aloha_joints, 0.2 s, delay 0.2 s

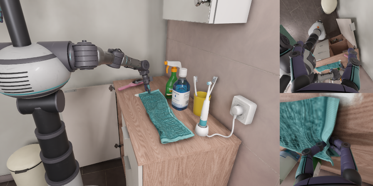R joints 76 16 -67 39 -116 68 121, 323 -466 835, -26 -20 -95, 95 14 -29, 0, tips 0 -3 93, 8 4 95, -8 6 95. L joints 162 32 56 84 145 109 22, 262 170 1263, 0 0 -100, 94 -34 0, 83, tips 0 50 96, 8 -49 97, -8 -49 97. Torso joints 363. Camera -618 -322 1290, 90 -8 -43, -10 -100 -1
[2.819, 0.567, 0.975, 1.460, 2.522, 1.905, 0.385, 1.00, 0.000, 0.050, 0.096, 0.008, -0.049, 0.097, -0.008, -0.049, 0.097, 1.321, 0.284, -1.172, 0.682, -2.031, 1.180, 2.110, 0.00, 0.000, -0.003, 0.093, 0.008, 0.004, 0.095, -0.008, 0.006, 0.095, 0.363]

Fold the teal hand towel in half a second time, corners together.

[2.820, 0.568, 0.975, 1.461, 2.522, 1.905, 0.385, 1.00, 0.000, 0.050, 0.096, 0.008, -0.049, 0.097, -0.008, -0.049, 0.097, 1.454, 0.192, -1.158, 0.983, -1.985, 1.095, 1.928, 0.00, 0.000, 0.006, 0.088, 0.008, -0.006, 0.090, -0.008, -0.005, 0.090, 0.363]
